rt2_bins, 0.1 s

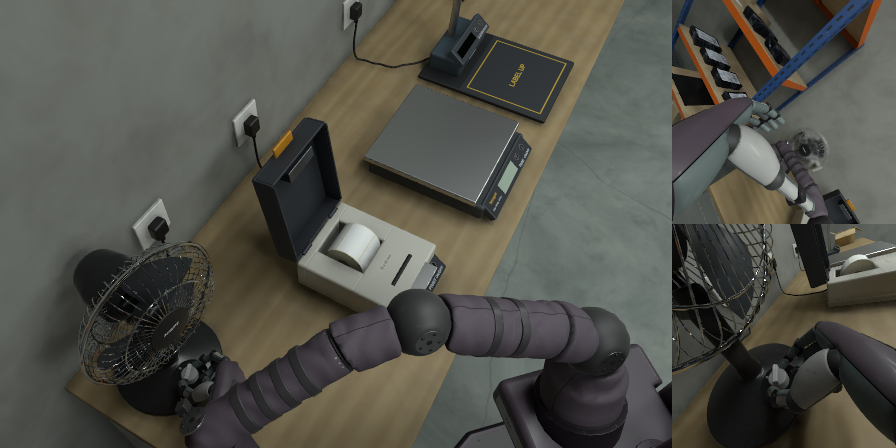R 754 -378 51, 58 -54 -61, -69 -73 0, 14, tips 15 19 140, 15 61 141, 7 35 79, -9 32 70, -22 32 62. L 468 77 490, 17 -97 -15, -97 -19 14, 114, tips 15 24 137, 21 -109 141, 4 -109 141, -13 -110 136, -28 -111 118. Camera 614 104 1136, -16 -56 -81, -96 27 1

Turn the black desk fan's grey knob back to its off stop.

0 128 128 128 128 128 130 255 129 130 127 129 126 127 128 128 128 128 128 128 128 128 128 128 128 128 128 128 128 0 128 128 128 128 128 128 128 128 128 128 128 128 128 128 128
